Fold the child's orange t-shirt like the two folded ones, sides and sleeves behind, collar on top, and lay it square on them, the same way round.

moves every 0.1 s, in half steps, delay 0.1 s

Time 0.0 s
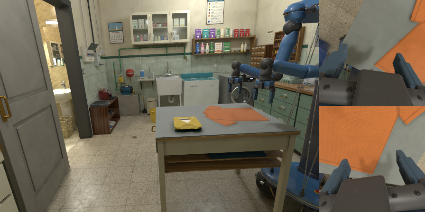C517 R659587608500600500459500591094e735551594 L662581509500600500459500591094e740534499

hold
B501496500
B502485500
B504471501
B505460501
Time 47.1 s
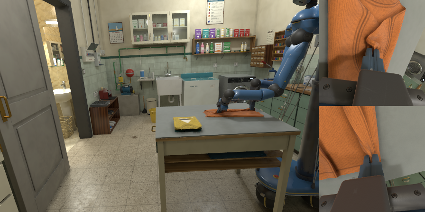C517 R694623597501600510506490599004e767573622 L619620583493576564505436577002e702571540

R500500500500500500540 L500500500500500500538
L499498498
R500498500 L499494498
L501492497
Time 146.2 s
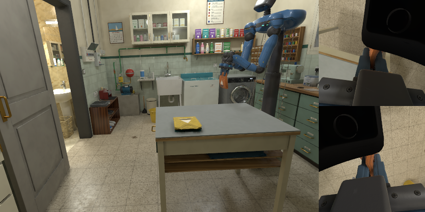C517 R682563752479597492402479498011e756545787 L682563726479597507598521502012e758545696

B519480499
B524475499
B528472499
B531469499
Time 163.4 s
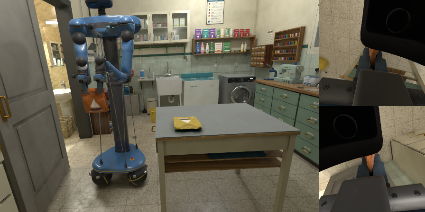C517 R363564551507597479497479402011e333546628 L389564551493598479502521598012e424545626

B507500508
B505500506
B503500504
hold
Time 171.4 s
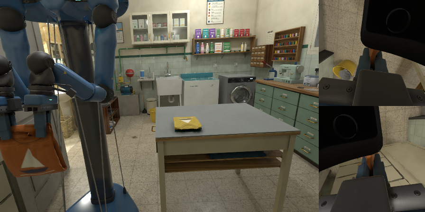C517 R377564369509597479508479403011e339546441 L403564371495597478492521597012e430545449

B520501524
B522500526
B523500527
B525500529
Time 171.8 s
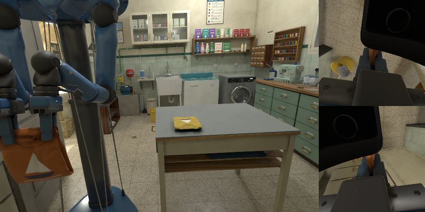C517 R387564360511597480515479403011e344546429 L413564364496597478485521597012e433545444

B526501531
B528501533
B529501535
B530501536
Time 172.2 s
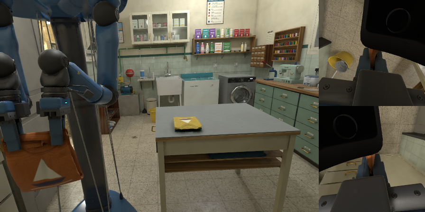C517 R402564348513597481526479406011e351546413 L428564355499597478474521594011e439545437

B531501538
B533501539
B534502540
B535502541
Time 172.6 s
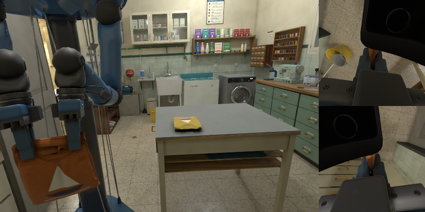C517 R421564337515597483537479409011e362546396 L445564347502597478463521591011e446545430

B536501543
B537501544
B537502544
B538502545
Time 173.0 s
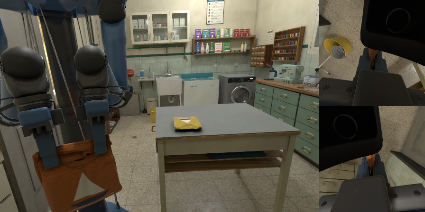C517 R440564329517597485547479414011e377546378 L463564342504597478453521586011e456545423

B539501546
B539501547
B539502547
B540502548
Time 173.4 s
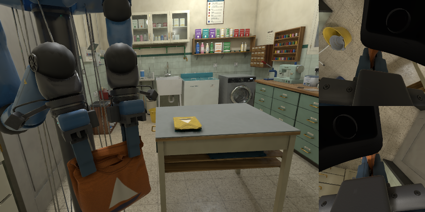C517 R467564321519597488560479423011e394546362 L487564337508598479440521577011e466545418

B541502548
B541502548
B541502548
B540502549
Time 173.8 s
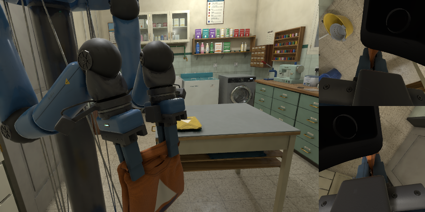C517 R490564318520597490570479431010e416546347 L508564337510597480430521569011e478545413

B540502548
B540502548
B540502548
B540502547
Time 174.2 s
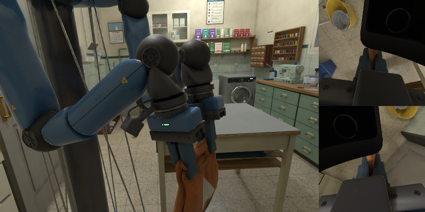C517 R516564319522597494579479442010e438546336 L531564340513597482421521558011e490545411

B539501546
B539501546
B538501546
B538502545
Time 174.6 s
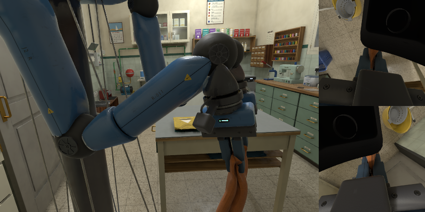C517 R541564323522597497586479454010e461546329 L553564346515598484414521546011e503545410

B537502544
B536502542
B534501541
B534501540
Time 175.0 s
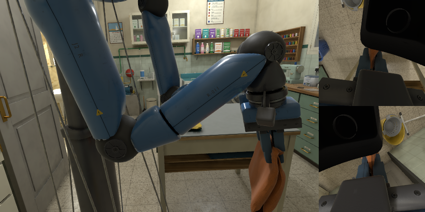C517 R567564331522597500592479468010e484546325 L575564355518598486408521532011e514545411

B533501539
B532501538
B530501536
B529501535
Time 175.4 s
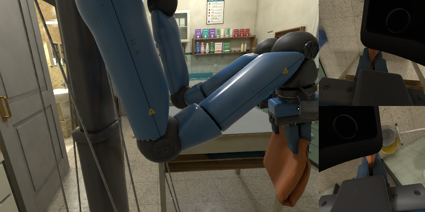C517 R583564338522597502595479477010e504546324 L589564364519598488405521523011e524545413

B528501533
B526501531
B525501530
B523500528
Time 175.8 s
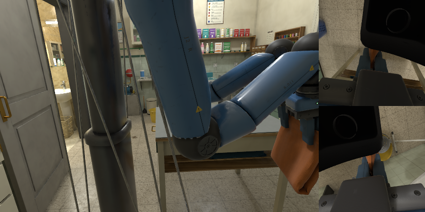C517 R599564347522597505597479487010e520546326 L602564373520598490403521513011e531545416

B522500526
B520500524
B519501522
B517501520
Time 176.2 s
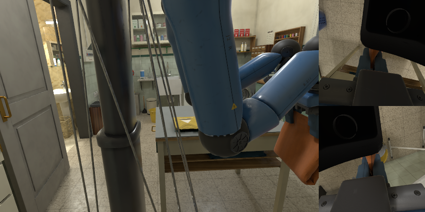C517 R610564355521597506598479495010e533546327 L611564381521598492402521505011e537545418

B515500518
B513500516
B511500513
B509500511
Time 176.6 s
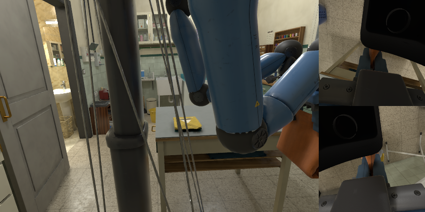C517 R617564362521597507598479500010e541546329 L617564388521598493402521500011e541545420

B508500509
B506500507
B504500505
hold
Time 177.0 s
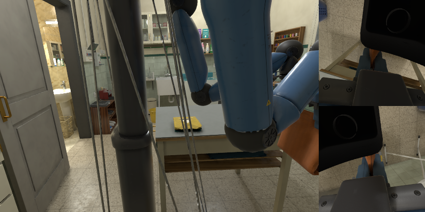C517 R621564364521597508598479502010e545546330 L620564391521598494402521498011e543545421

B501500502
B501500506
B503499513
B504498520
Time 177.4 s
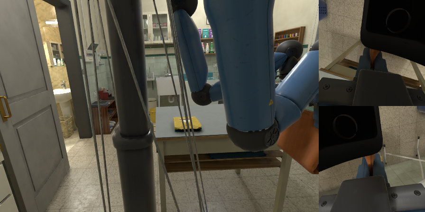C517 R621564366521597508598479504010e547546331 L620564392521597494402521496011e542545422

B506498526
B507498532
B509498538
B510497545
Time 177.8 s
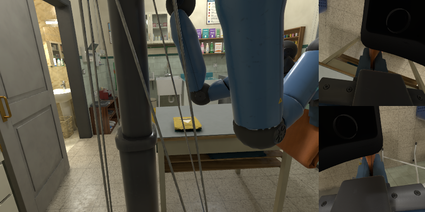C517 R624564375520597510597479512010e554546334 L621564401522597496403521488011e541545424

B511497550
B512496555
B513496560
B514496565
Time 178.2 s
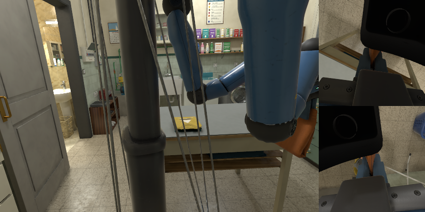C517 R628564393518597513594479527010e565546342 L620564418522597499406521473011e537545428

B515496569
B516496572
B517495575
B517495578
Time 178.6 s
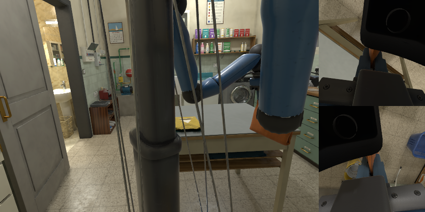C517 R627564421514597517584479549010e578546354 L614564443522597505416521451011e532545433

B517495581
B518496582
B518495582
B518495583
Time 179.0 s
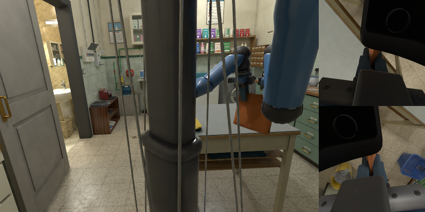C517 R621564445510597520572479567010e589545372 L603564464520597509429521433011e525545436

B518495584
B519496583
B518495581
B495502476
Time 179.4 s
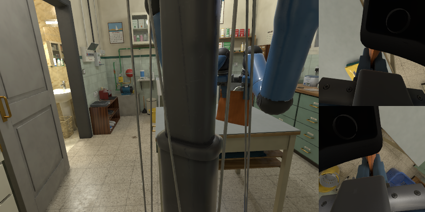C517 R607563470505597522552478583010e595546392 L585563484518597514448522417011e517545438

B486507431
B488509436
hold
B500499499
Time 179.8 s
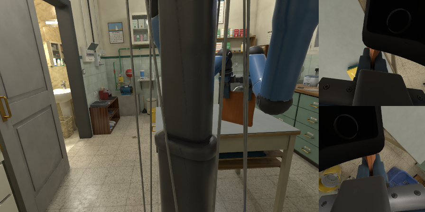C517 R613564463507597521560479577010e592545382 L592564479518598512440521423011e520545438

hold
hold
hold
hold
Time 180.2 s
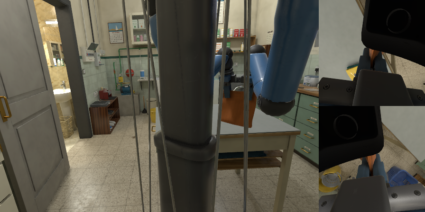C517 R613564462507597521560479577010e592546382 L593564478518597513440521423011e520545437

hold
hold
hold
hold
